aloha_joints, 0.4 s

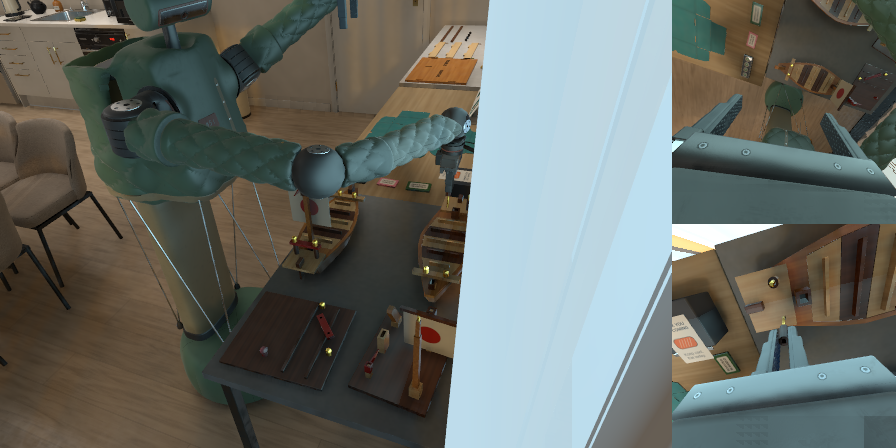R joints 87 6 -96 76 -92 84 -112, 829 188 144, 0 -1 -100, 3 -100 1, 13. L joints 130 51 -88 120 -51 105 -98, 523 198 623, 0 0 -100, 14 -99 0, 110. Torso joints 697. Camera 1043 -1044 907, -36 73 -58, 92 39 -8
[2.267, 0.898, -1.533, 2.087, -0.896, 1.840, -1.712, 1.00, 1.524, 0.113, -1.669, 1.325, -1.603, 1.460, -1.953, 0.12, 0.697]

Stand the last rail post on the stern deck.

[2.267, 0.898, -1.533, 2.087, -0.896, 1.840, -1.712, 1.00, 1.489, 0.107, -1.690, 1.310, -1.629, 1.426, -1.957, 0.00, 0.697]
